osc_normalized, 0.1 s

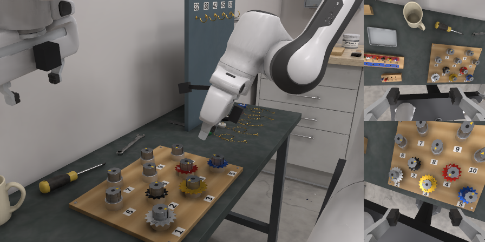R 414 -20 179, 29 28 -91, 24 -95 -21, 80. L 597 283 330, 16 -12 -98, 9 -99 14, 80. Camera 93 626 477, 49 -80 -36, -85 -52 0

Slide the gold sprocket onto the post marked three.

done
